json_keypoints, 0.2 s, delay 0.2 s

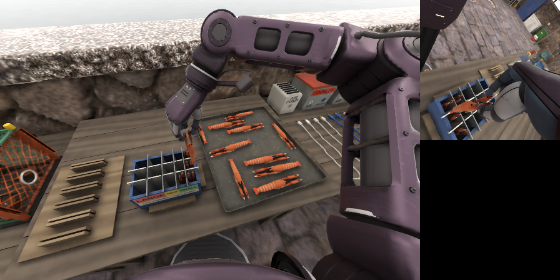R 357 44 272, 5 4 -100, -63 77 0, 9, tips 12 24 105, 13 55 105, 5 37 59, -8 34 53, -18 33 48. Base. Head -1 50. Camera 128 -4 522, 64 -2 -77, -3 -100 0
{"arm": {"points": [351.1, 39.0, 391.4, 365.9, 32.9, 271.6, 347.4, 55.5, 271.7], "thumb": [12.5, 24.0, 104.6], "index": [12.8, 54.8, 105.3], "middle": [5.2, 36.8, 59.3], "ring": [-8.2, 34.4, 52.7], "little": [-18.2, 32.8, 48.2]}, "base": [0.0, 0.0, 0.000], "head": [-0.026, 0.872]}

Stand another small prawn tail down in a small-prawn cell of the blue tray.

{"arm": {"points": [361.6, 87.7, 389.7, 374.7, 90.8, 270.0, 358.0, 101.7, 270.1], "thumb": [12.7, 27.8, 104.6], "index": [13.1, 51.3, 104.5], "middle": [5.1, 36.7, 59.1], "ring": [-8.2, 34.0, 53.0], "little": [-18.1, 32.8, 48.6]}, "base": [-0.2, 0.1, 0.000]}
